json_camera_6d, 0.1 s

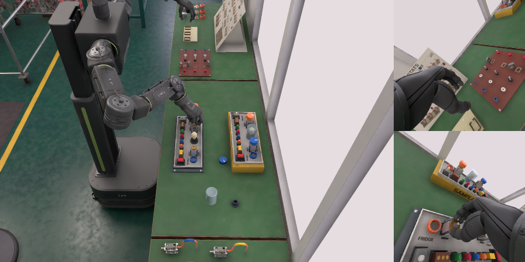R -10 -43 1438, 0 68 74, 91 31 -28, 19, tips 12 23 105, 20 54 105, 5 54 105, -8 34 52, -18 33 47. L -55 -608 1783, -1 68 74, -96 -20 17, 36, tips 13 -15 105, 20 -64 106, 6 -64 105, -9 -34 55, -18 -33 50. Base. Camera 1090, 1 -68 -74
{"right": {"position": [-0.010, -0.043, 1.438], "rotation": [0.416, -0.670, 0.615, 0.909, 0.308, -0.279], "gripper": 0.019, "thumb": [0.012, 0.023, 0.105], "index": [0.020, 0.054, 0.105], "middle": [0.005, 0.054, 0.105], "ring": [-0.008, 0.034, 0.052], "little": [-0.018, 0.033, 0.047]}, "left": {"position": [-0.055, -0.608, 1.783], "rotation": [-0.263, 0.708, -0.655, -0.965, -0.197, 0.173], "gripper": 0.036, "thumb": [0.013, -0.015, 0.105], "index": [0.020, -0.064, 0.106], "middle": [0.006, -0.064, 0.105], "ring": [-0.009, -0.034, 0.055], "little": [-0.018, -0.033, 0.050]}, "base": [0.000, 0.000, 0.000]}

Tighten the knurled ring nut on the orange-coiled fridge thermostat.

{"right": {"position": [-0.010, -0.043, 1.439], "rotation": [0.408, -0.673, 0.617, 0.913, 0.303, -0.273], "gripper": 0.004, "thumb": [0.013, 0.025, 0.104], "index": [0.020, 0.052, 0.105], "middle": [0.005, 0.054, 0.105], "ring": [-0.008, 0.034, 0.052], "little": [-0.018, 0.033, 0.047]}, "left": {"position": [-0.055, -0.608, 1.784], "rotation": [-0.263, 0.707, -0.656, -0.965, -0.198, 0.173], "gripper": 0.037, "thumb": [0.012, -0.014, 0.105], "index": [0.020, -0.064, 0.106], "middle": [0.006, -0.064, 0.105], "ring": [-0.009, -0.034, 0.055], "little": [-0.018, -0.033, 0.050]}, "base": [0.000, 0.000, 0.000]}
